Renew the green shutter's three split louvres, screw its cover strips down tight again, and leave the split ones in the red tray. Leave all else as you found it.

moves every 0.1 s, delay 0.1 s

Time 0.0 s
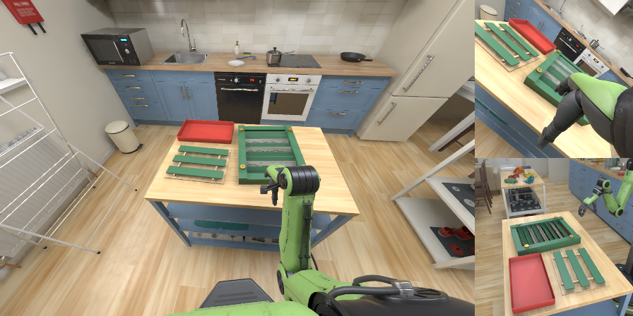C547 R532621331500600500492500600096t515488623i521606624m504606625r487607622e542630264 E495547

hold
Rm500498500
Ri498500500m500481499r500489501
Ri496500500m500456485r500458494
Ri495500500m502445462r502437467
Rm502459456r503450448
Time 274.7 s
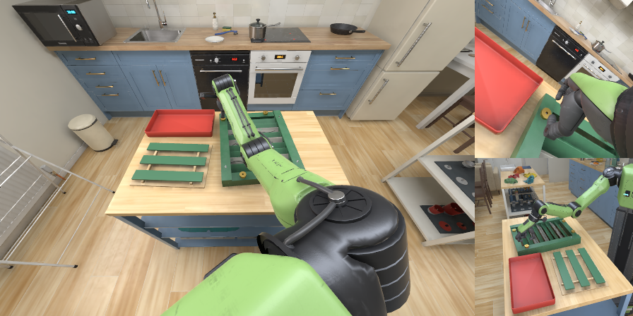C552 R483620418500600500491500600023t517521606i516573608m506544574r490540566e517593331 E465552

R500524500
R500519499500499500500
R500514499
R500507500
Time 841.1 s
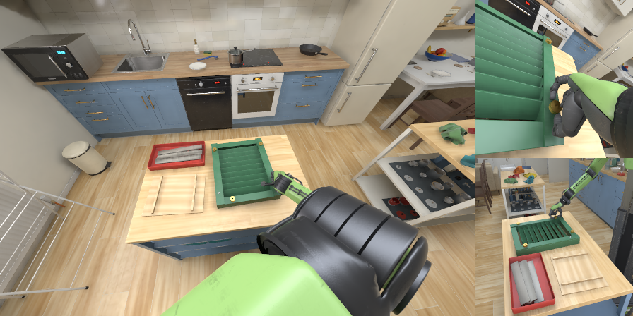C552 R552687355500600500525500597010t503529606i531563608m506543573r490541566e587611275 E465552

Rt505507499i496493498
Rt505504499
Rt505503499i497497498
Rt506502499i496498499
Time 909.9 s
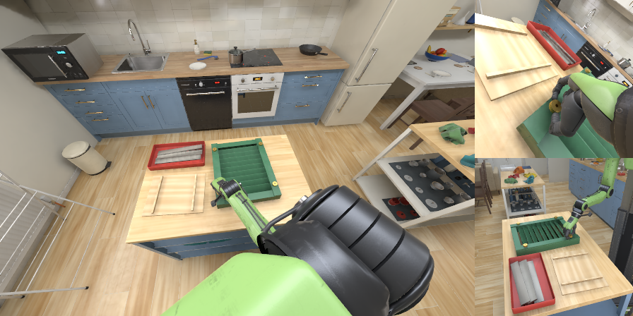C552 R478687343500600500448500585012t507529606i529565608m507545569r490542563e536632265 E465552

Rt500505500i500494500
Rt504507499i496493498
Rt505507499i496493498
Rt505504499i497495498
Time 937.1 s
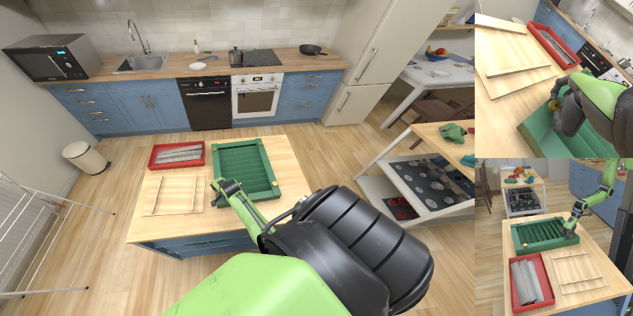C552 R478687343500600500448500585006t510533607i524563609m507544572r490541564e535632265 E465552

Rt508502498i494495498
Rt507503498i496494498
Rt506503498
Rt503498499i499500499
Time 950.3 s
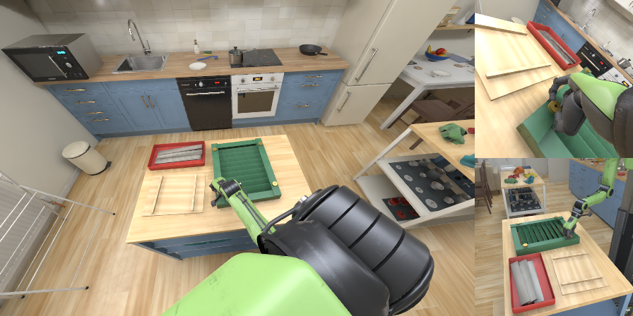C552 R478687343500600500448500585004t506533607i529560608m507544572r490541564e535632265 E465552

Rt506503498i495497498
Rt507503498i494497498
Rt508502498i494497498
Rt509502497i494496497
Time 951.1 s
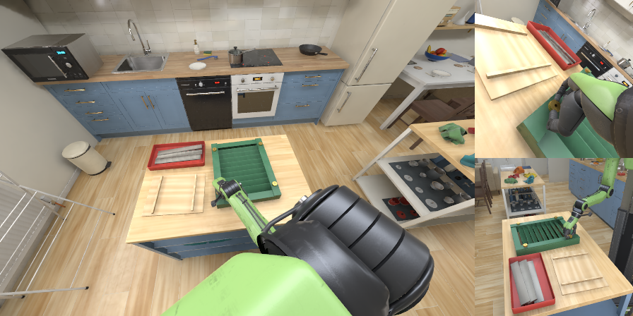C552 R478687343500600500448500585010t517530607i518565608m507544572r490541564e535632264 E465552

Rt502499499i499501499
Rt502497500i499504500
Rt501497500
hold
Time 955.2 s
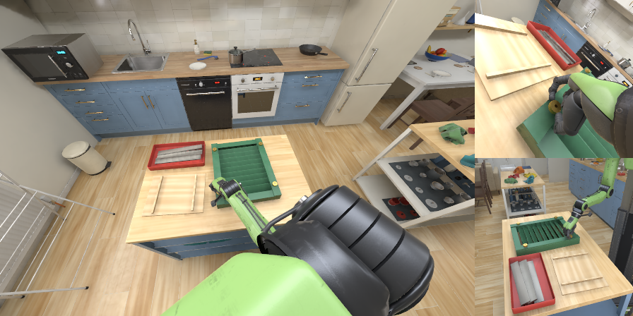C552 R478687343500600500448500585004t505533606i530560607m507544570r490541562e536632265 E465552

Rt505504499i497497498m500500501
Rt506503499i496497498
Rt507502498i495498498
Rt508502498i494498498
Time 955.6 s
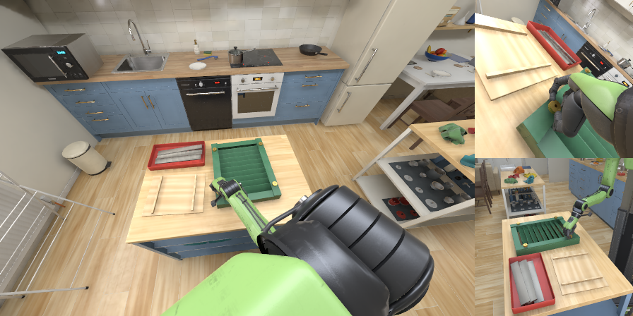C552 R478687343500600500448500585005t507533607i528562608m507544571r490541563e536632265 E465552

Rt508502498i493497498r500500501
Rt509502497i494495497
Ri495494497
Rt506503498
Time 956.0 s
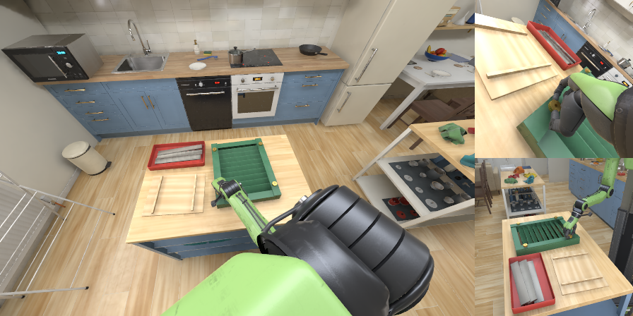C552 R478687343500600500448500585009t515531607i520565608m507544571r490541564e536632265 E465552

Rt503498499i498500499
Rt503497499i500503500
Rt502497499i500504500
Rt497498500i502503500
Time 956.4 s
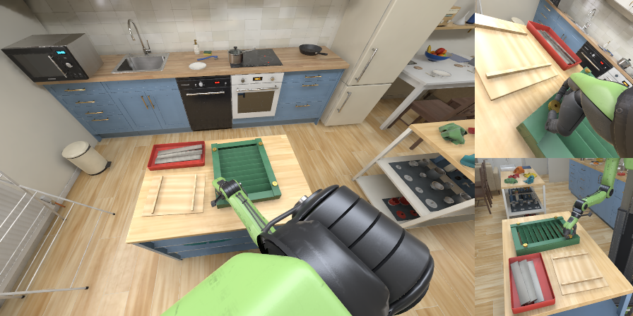C552 R478687343500600500448500585013t519528606i517567608m507544571r490541564e536632265 E465552

Rt491500500i508500500
Rt486502500i512497500
Rt487503500i511495500
Rt493504500i505495500
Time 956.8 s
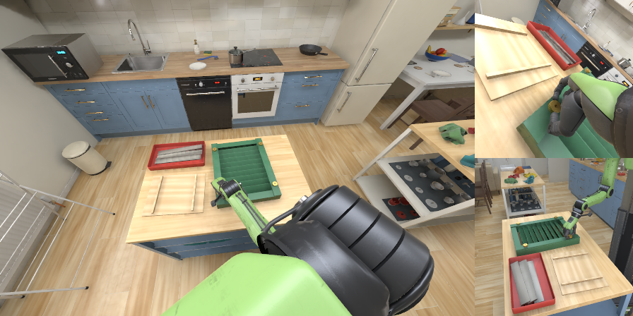C552 R478687343500600500448500585013t508528606i528567608m507544571r490541564e535632265 E465552

Rt500506500i500494499
Rt504508499i496493498
Rt506506499i496494498
hold
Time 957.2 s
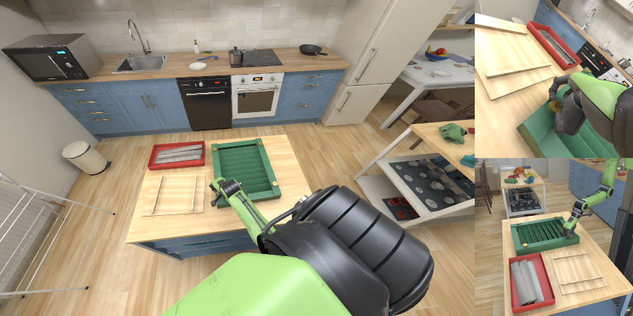C552 R478687343500600500448500585004t505534606i529560607m507544571r490541564e536632265 E465552

Rt506503499i497496499
Rt506502498i496497498
Rt507502498i494497498
Rt508502498i494497498
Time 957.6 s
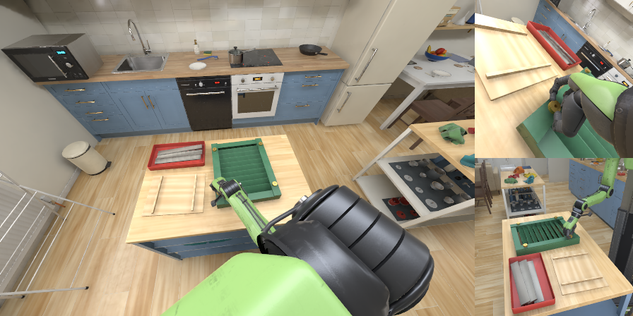C552 R478687343500600500448500585006t508533607i527562608m507544571r490541564e535632265 E465552

Rt509502497i494496497
Rt508503497i495495497
Rt507503497
Rt504498499i498499499
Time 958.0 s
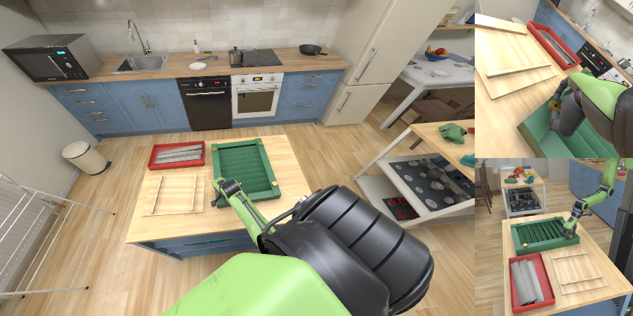C552 R478687343500600500448500585009t516531607i519565608m507544571r490541564e535632265 E465552

Rt503498499i499502500
Rt502497499i499504500
Rt499497500i500503500
Rt494499500i506501500
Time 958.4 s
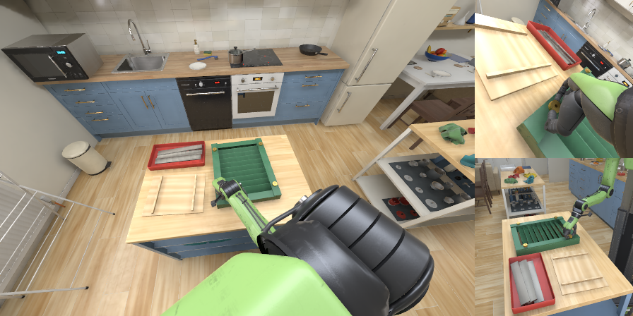C552 R478687343500600500448500585014t519528606i517568608m507544571r490541564e536632265 E465552

Rt488501500i511498500
Rt486503500i513496500
Rt490504500i507495500
Rt497505500i502494499
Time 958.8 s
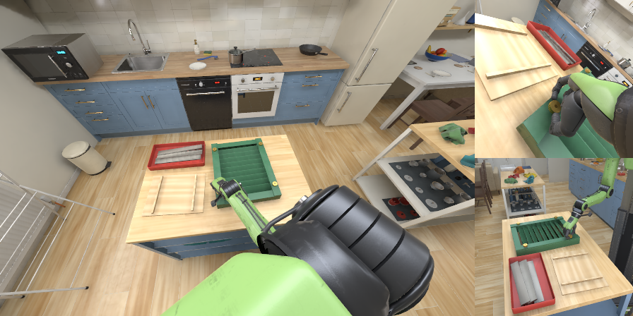C552 R478687343500600500448500585012t506529606i530566608m507544571r490541564e536632265 E465552

Rt503507499i497493498
Rt505507499i496493498
Rt505505499
Rt505503499i497497499
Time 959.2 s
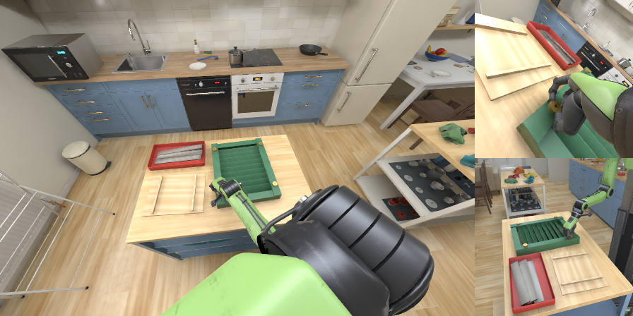C552 R478687343500600500448500585004t505534606i529560607m507544571r490541564e536632265 E465552

Rt506503498i496497498
Rt507502498i495498498
Rt508502498i494497498
Rt509502498i494497498
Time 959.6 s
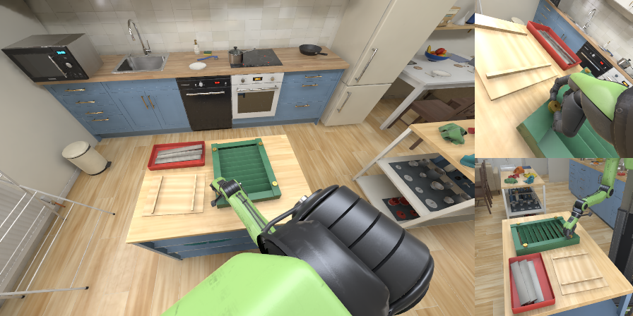C552 R478687343500600500448500585006t509533607i526563608m507544571r490541564e535632265 E465552

Rt509502498i494495498
Rt507503497i495494497
Rt506503497
Rt503498499i498500500
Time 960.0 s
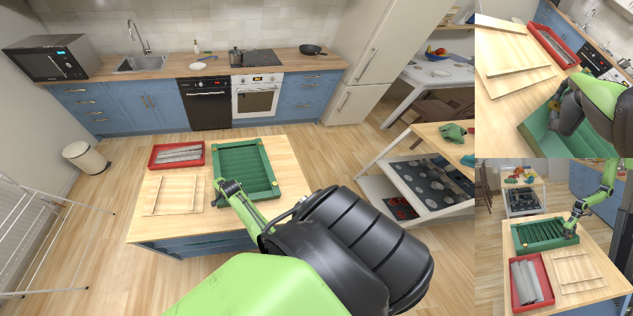C552 R478687343500600500448500585009t517530607i518565608m507544571r490541564e535632265 E465552

Rt503497499i500504500
Rt501497499
Rt496498500i503503500
Rt490500500i509500500
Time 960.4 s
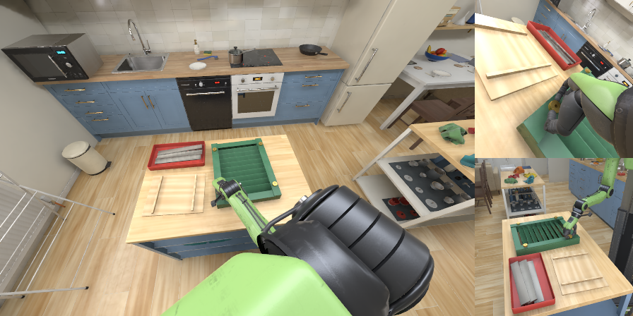C552 R478687343500600500448500585015t519527606i518568608m507544571r490541564e536632265 E465552

Rt486502500i513496499
Rt488503500i511495500
Rt494505500i504494499
Rt501507500i499493499
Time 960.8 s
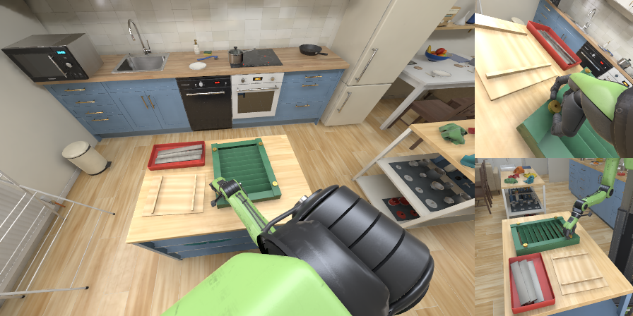C552 R478687343500600500448500585011t504529606i531565608m507544571r490541564e536632265 E465552

Rt505508499i496493498
Rt505505499i496494499
Rt505504499i497497499
Rt506503498i496497498
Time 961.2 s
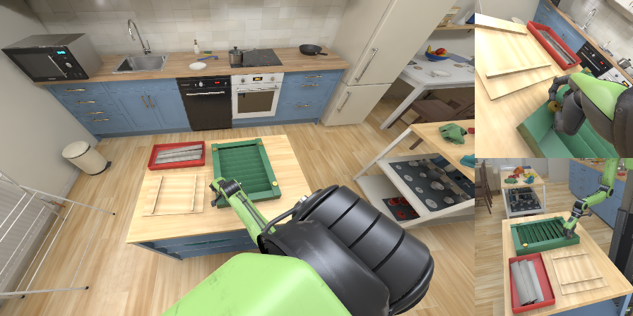C552 R478687343500600500448500585004t506534607i529560608m507544571r490541564e535632265 E465552

Rt506502498i495498498
Rt507502498i494498498
Rt508502498i494497498
Rt509502497i494496497
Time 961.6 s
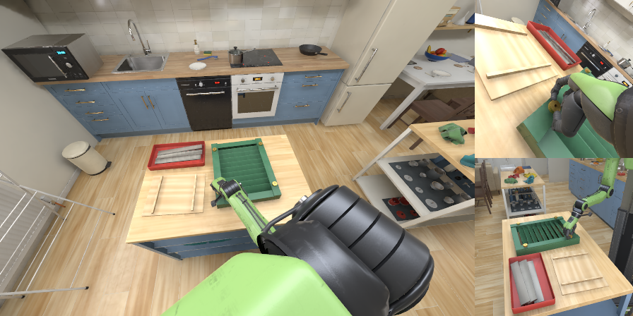C552 R478687343500600500448500585007t510533607i524564608m507544571r490541564e535632265 E465552

Rt508502497i495495497
Rt507503498i497494498
Rt503498499i498499500
Rt502497499i499502500
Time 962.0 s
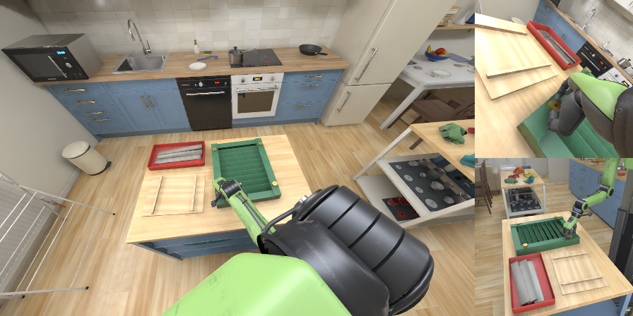C552 R478687343500600500448500585010t518530607i518565608m507544571r490541564e535632265 E465552

Rt502497499i500504500
Rt499498500i502503500
Rt493499500i507501500
Rt487502500i511498500
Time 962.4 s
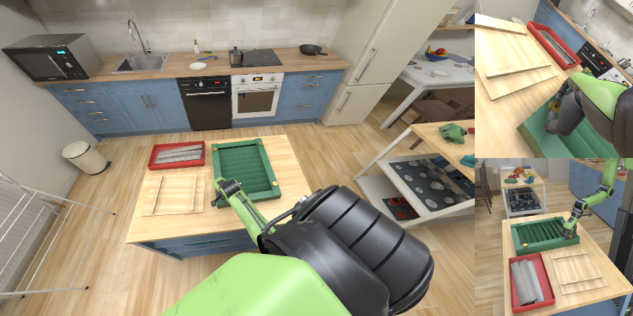C552 R478687343500600500448500585015t518527606i519569608m507544571r490541564e536632265 E465552

Rt486503500i511496500
Rt492504500i507495500
Rt498506500i501494499
Rt504507499i497492498
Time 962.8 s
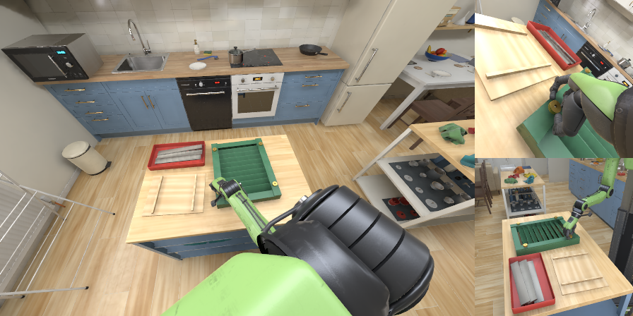C552 R478687343500600500448500585009t504530606i531564608m507544571r490541564e536632265 E465552

Rt505507499i496493498
Rt505504499
Rt505503499i496497499
Rt506503498i495497498
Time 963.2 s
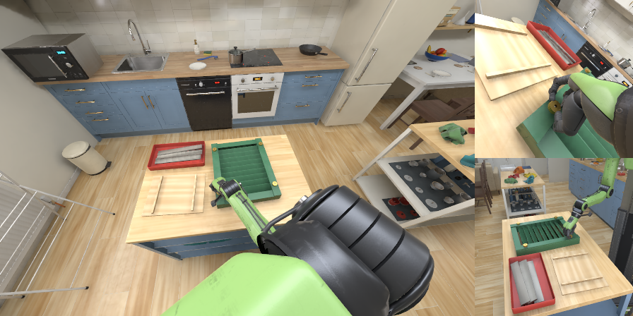C552 R478687343500600500448500585004t506533607i529560608m507544571r490541564e535632265 E465552

Rt507502498i494498498
Rt508502498i494497498
Rt508502497i494496497
Rt508502497i495495497
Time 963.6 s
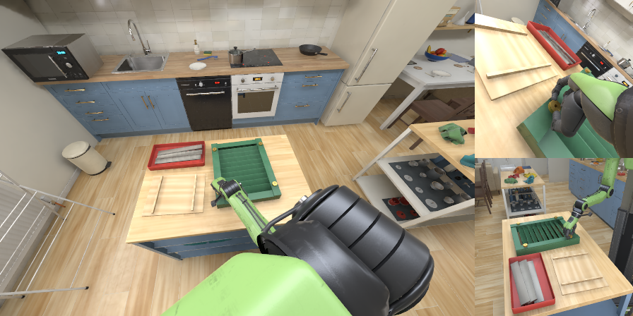C552 R478687343500600500448500585008t512532607i523565609m507544571r490541564e535632265 E465552

Rt507503497
hold
Rt503498499i499501499
Rt503496499i499504500
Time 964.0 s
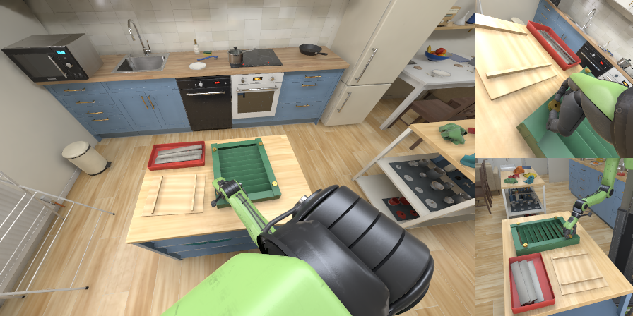C552 R478687343500600500448500585010t517530607i518565608m507544571r490541564e535632264 E465552

Rt501497500
Rt495498500i504502500
Rt489501500i510499500
Rt486503500i513496500
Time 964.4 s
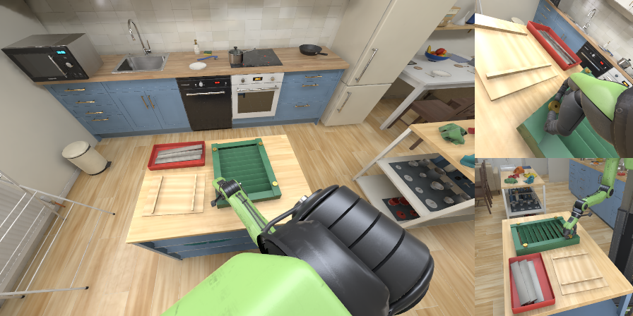C552 R478687343500600500448500585015t516527606i520569608m507544571r490541564e536632265 E465552

Rt489504500i509495500
Rt496505500i503494500
Rt502506499i498493498
Rt505507499i496492498
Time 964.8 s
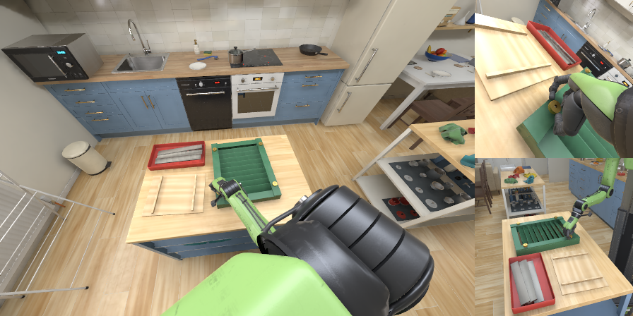C552 R478687343500600500448500585007t504532606i531563608m507544571r490541564e536632265 E465552

Rt505505499i496495498
hold
Rt506503498i496497498
Rt506502498i495497498
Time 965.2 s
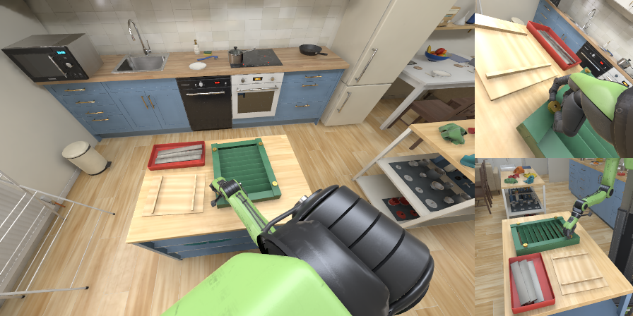C552 R478687343500600500448500585005t506533606i528561608m507544571r490541564e536632265 E465552

Rt508502498i494498498
Rt509502498i494497498
Rt508502497i494495497
Rt507503497i495494497
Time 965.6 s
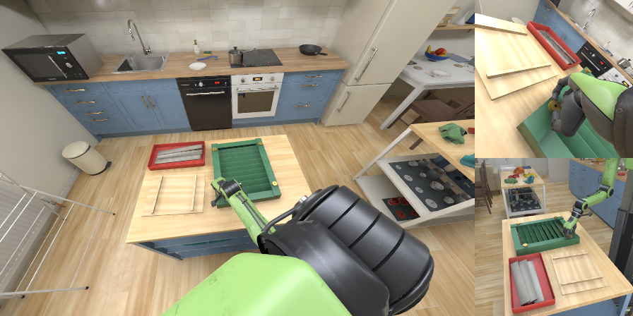C552 R478687343500600500448500585008t513532607i522565609m507544571r490541564e535632265 E465552

Rt506503497
Rt504498499i499500499
Rt503497499i500503500
Rt502497500i500504500
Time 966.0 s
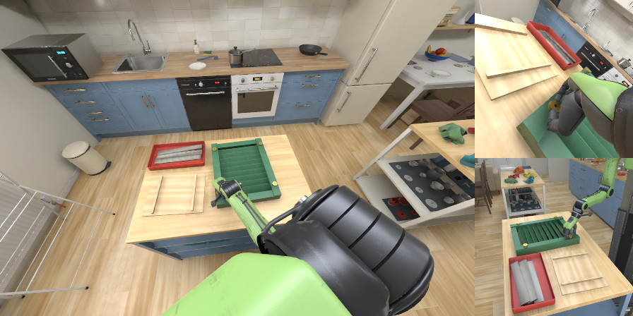C552 R478687343500600500448500585011t519529606i517566608m507544571r490541564e535632265 E465552

Rt497498500i502503500
Rt491500500i508500500
Rt486502500i512497500
Rt487503500i511495500
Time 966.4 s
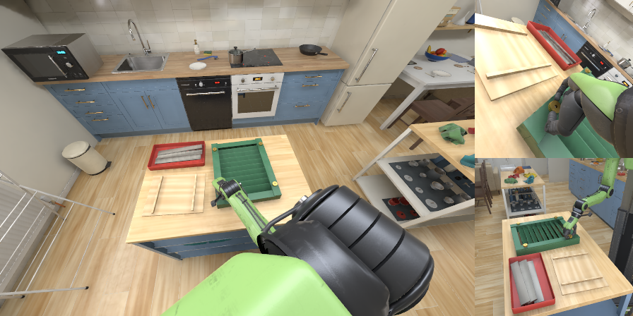C552 R478687343500600500448500585014t513527606i523568608m507544571r490541564e536632265 E465552

Rt493504500i505495500
Rt500506499i500494499
Rt504508499i496493498
Rt505506499i496494498
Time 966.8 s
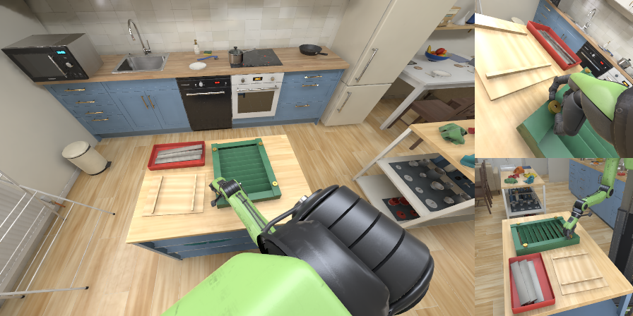C552 R478687343500600500448500585006t505533606i530561608m507544571r490541564e536632265 E465552

Rt505504499
Rt505503499i496496499
Rt506502498i495497498
Rt507502498i495497498
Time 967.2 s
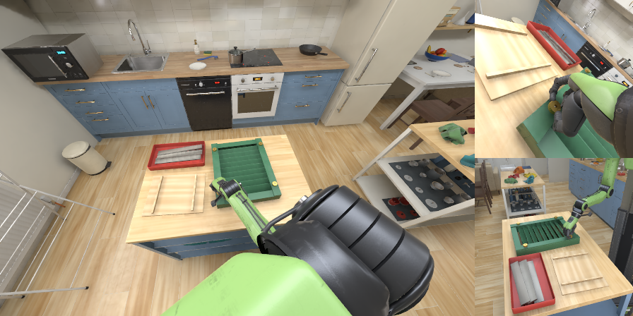C552 R478687343500600500448500585005t507533607i527561608m507544571r490541564e536632265 E465552

Rt508502497i494497497
Rt509502497i495496497
Rt508502497i494495497
Rt507503498
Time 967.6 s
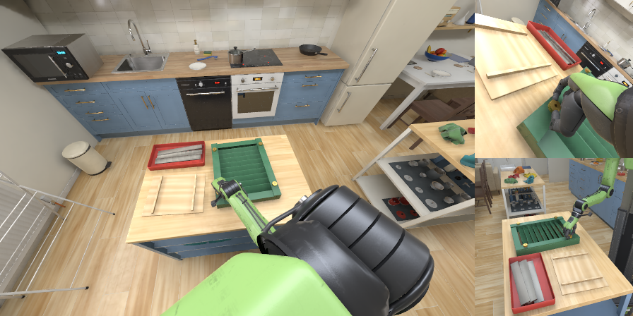C552 R478687343500600500448500585008t514532607i521565608m507544571r490541564e535632265 E465552

Rt504498500i498499500
Rt503498500i500501500
Rt502497499i500504500
Rt499497499i501504499
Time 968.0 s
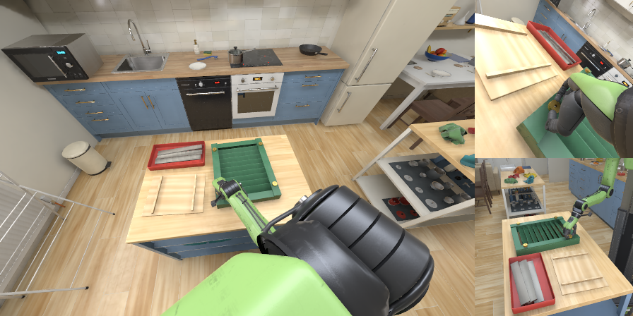C552 R478687343500600500448500585012t519529607i517566608m507544571r490541564e536632265 E465552

Rt493499499i505502499
Rt488501500i511498500
Rt486503500i512495500
Rt491504500i508494500
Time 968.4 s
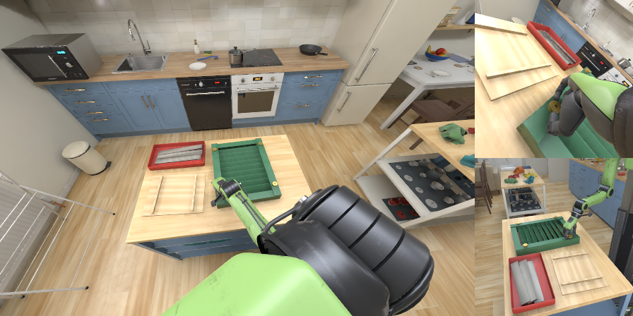C552 R478687343500600500448500585014t510527606i526568608m507544571r490541564e536632265 E465552

Rt497505500i502494500
Rt503507499i498493499
Rt505508499i496493498
Rt505505499
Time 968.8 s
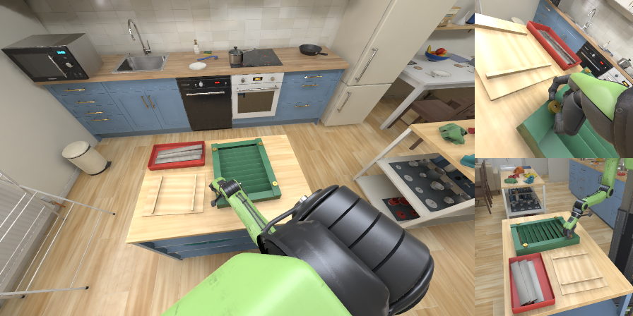C552 R478687343500600500448500585004t505533606i530560607m507544571r490541564e536632265 E465552

Rt505503499i496497498
Rt506502499i495497498
Rt507502498i495498498
Rt508502498i494497498
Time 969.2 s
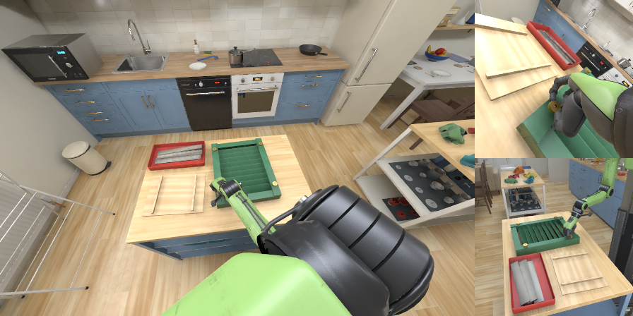C552 R478687343500600500448500585005t508533607i527562608m507544571r490541564e536632265 E465552

Rt509502498i494496498
Rt508502497i494495497
Rt507503497i495494497
hold
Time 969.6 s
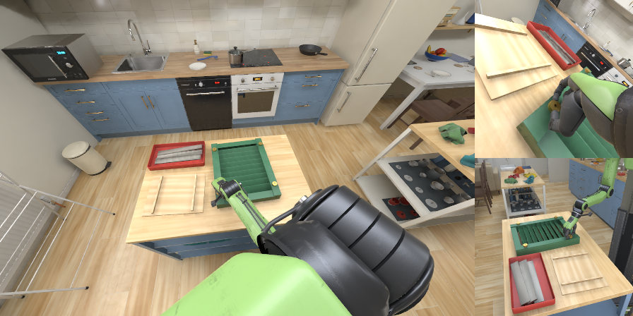C552 R478687343500600500448500585009t515531607i520565609m507544571r490541564e535632265 E465552

Rt503498499i499500499
Rt503497499i500503500
Rt501497499i499504499
Rt496498500i503503500
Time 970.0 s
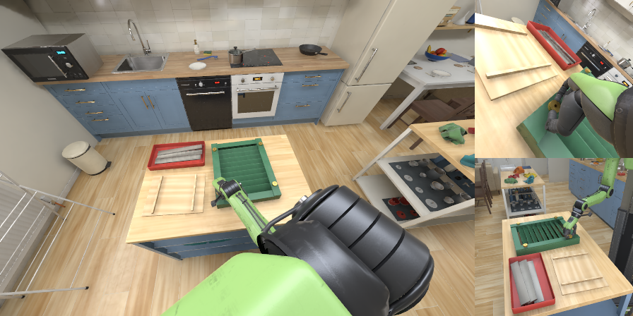C552 R478687343500600500448500585013t519528606i517567608m507544571r490541564e536632265 E465552

Rt490500500i509500500
Rt486502500i513496500
Rt488503500i511495500
Rt494505500i504494500
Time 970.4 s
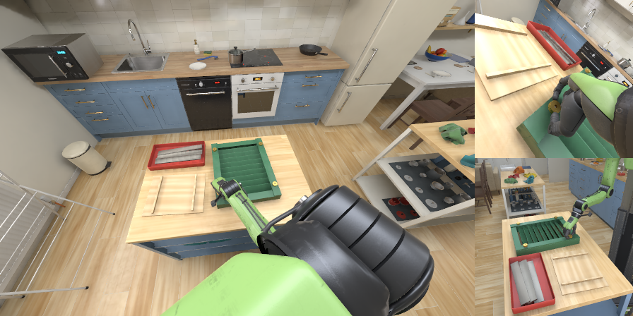C552 R478687343500600500448500585013t507528606i528567608m507544571r490541564e535632265 E465552

Rt501507500i499493499
Rt505508499i496492498
Rt505505499i496495498
Rt505504499
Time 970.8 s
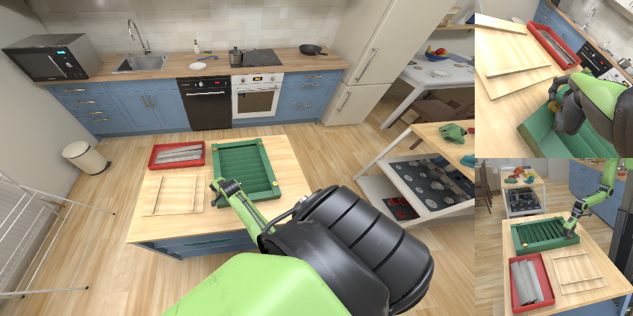C552 R478687343500600500448500585004t505534606i529560607m507544571r490541564e536632265 E465552

Rt506503498i496497498
Rt506502498i495497498
Rt508502498i495498498
Rt509502498i494497498
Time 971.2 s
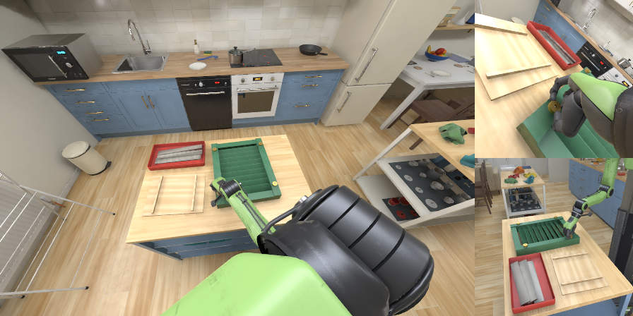C552 R478687343500600500448500585006t508533607i526563608m507544571r490541564e535632265 E465552

Rt509502497i494496497
Rt508502497i494495497
Ri497494498
Rt504498500i498499500
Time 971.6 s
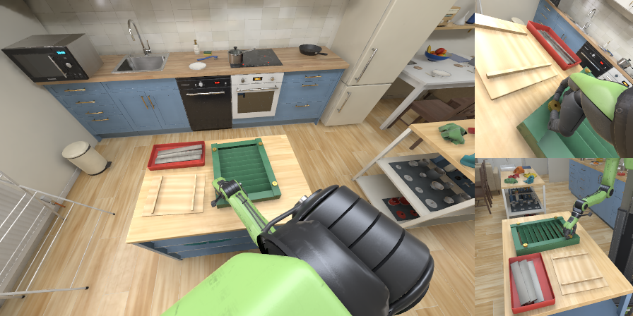C552 R478687343500600500448500585009t516531607i518565608m507544571r490541564e535632265 E465552

Rt503497499i499502500
Rt502496499i499504499
Rt499498499i502503499
Rt493499500i507501500
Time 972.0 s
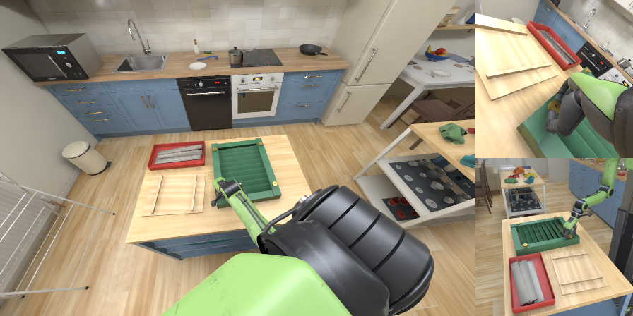C552 R478687343500600500448500585014t519527606i517568608m507544571r490541564e536632265 E465552

Rt487502500i512498500
Rt486503500i512495500
Rt491504500i506495500
Rt498506500i500494500
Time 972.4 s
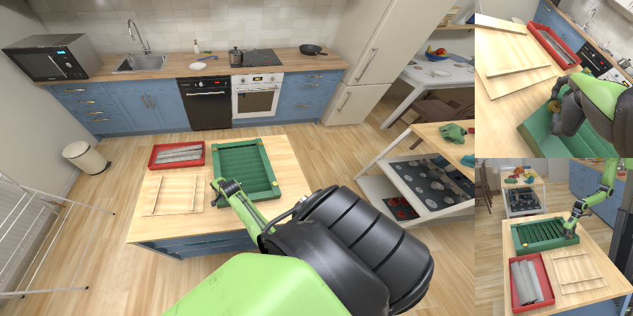C552 R478687343500600500448500585011t505529606i530565608m507544571r490541564e536632265 E465552

Rt504507500i497493499
Rt505507499i496493498
Rt505504499
Ri496497498
